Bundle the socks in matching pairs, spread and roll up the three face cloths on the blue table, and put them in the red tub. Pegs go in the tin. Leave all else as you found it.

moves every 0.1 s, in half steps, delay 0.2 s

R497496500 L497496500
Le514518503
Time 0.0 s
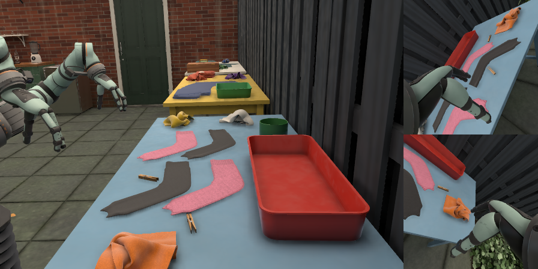C516 R419546405500600500590500456081t513490603i518589604m503590605e357496352 L423551516500600500410500543081t513510603i518411604m503410605e349543561

Le540544503
R497498497 Le552556501
Le557558497
Le555550493
L497496497e555546490
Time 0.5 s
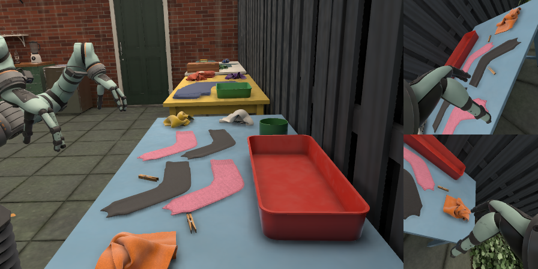C516 R419546405500600500590500456081t513490603i518589604m503590605e357496352 L423551516500600499410500543081t513510603i518411604m503410605e355551562

R497496500e501500501 Le555542487
Re504502501 Le552540484
Le552532481
Le545530483
Le544526481
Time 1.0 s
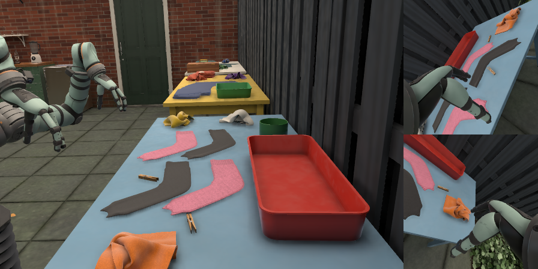C516 R419546405500600500590500456081t513490603i518589604m503590605e357496352 L423552516500600499410500543081t513510603i518411604m503410605e372566558

L500496494t500495501i500505501m500505500e540520483
L508496486500498500500t500490501i500510501m500511500
L517496472500496500500t500489501i500512501m500512500
L525496460501494499500t500488500i500511500m500512500
L535498448501492499500t500489500i500511500m500512500
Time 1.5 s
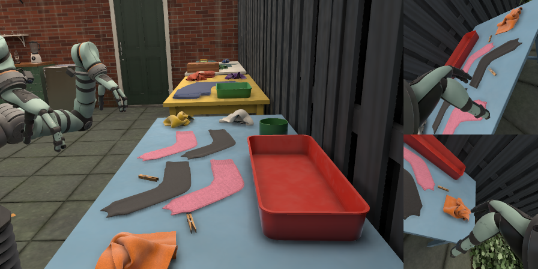C516 R419546405500600500590500456081t513490603i518589604m503590605e357497352 L425552513500600499409500542072t513503605i518419606m504418605e380569554

L545502435500488500500t500489500i500510500m500511500e555484476
L552504428499488499500t500491500i500505500m500503500
L551504426499488499500t500499500i500501500m500501500
L549504428499488499500t500499500i500502500m500501500
L549506428497488497500t501485497i500512498m500507499e547468470
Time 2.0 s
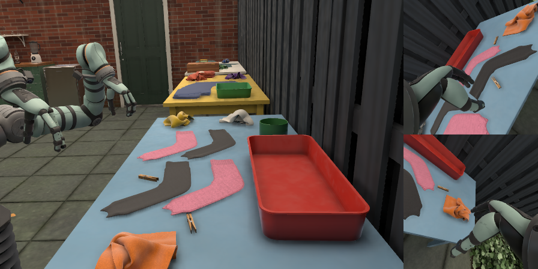C516 R419546405500600500590500456081t513490603i518589604m503590605e357496352 L439553495499600501405498532043t513488605i518433606m504431605e395561548

L549510428497488497500t500499500i500502500m500502500e544468470
L548510426497488497500t500502500i500498500e540456469
Re501502499 L548510426499488496500e538450467
Re501502499 L548512429499488496500e544464459
L546514431497488497500e559496443
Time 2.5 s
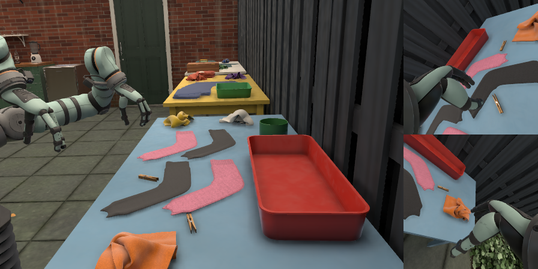C516 R419546405500600500590500456081t513490603i518589604m503590605e357496352 L453556475499600501402498520039t513486604i518435605m504434605e406547540

L545514429496490499500e568524432
L546516428497490497500e565532426
L545516426499488496500e559532421
L542516426497488497500e553532415
L541518428499488499500
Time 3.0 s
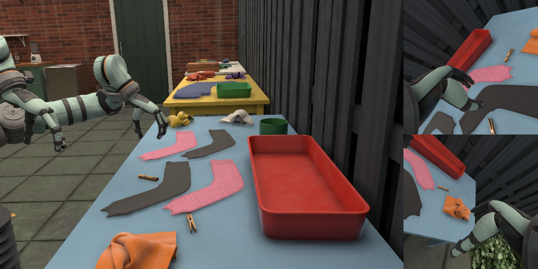C516 R419546405499600500590500456081t513490603i518589604m503590605e357496352 L467562456499600501400499509040t513487604i518434605m504434605e422549522

L541524431500488497500
L539528432500488497500
L539534432499486499500
L538540431497486497500
L537544432500488497500
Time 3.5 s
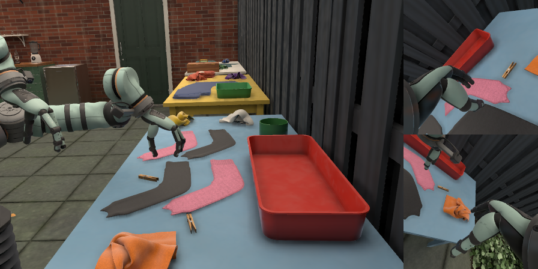C516 R419546405500600500590500456081t513490603i518589604m503590605e357496352 L478568439499600501400499498040t513487604i518434605m504434605e430554505

L535550433500486497500
L531548438499486499500
L527542448499490499500
L521532459500492497500
L513524470500494497500
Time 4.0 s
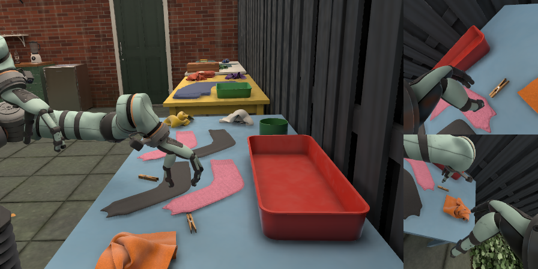C516 R419546405500600500590500456081t513490603i518589604m503590605e357496352 L489581422499600500401499484040t513487604i518434605m504434605e433560484

L506516480
hold
L497498497499500499500
hold
hold
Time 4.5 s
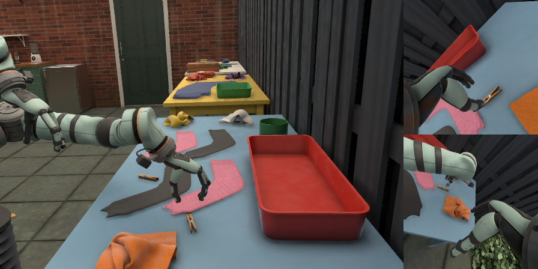C516 R419546405500600500590500456081t513490603i518589604m503590605e357496352 L492586416500600501402500481040t513487604i518434605m504434605e433562475

hold
hold
L494494500
hold
L494494500
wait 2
L497504500
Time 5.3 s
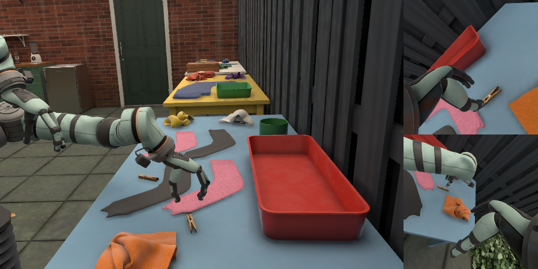C516 R419546405500600500590500456081t513490603i518589604m503590605e357496352 L492586416500600500402500481040t513487604i518434605m504434605e433562475

L497512500
L497520500
L496528501
L496530501
L497528500
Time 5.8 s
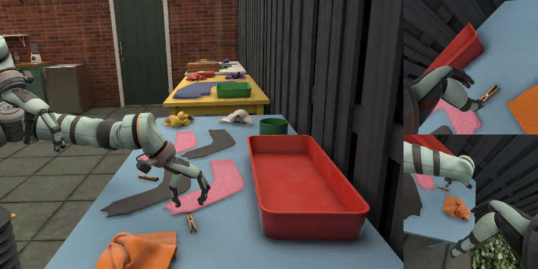C516 R419546405500600500590500456081t513490603i518589604m503590605e357496352 L492590416500600500402500481040t513487604i518434605m504434605e433563476

L497524500
L496516499
hold
L497498500
hold
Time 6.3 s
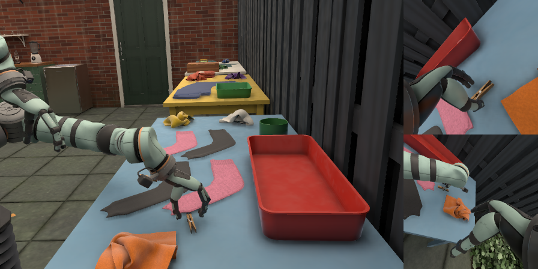C516 R419546405500600500590500456081t513490603i518589604m503590605e357496352 L492597416500600500402500481040t513487604i518434605m504434605e432567477

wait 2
L496498499
L496500499
L496502501
L496502501
L497502500
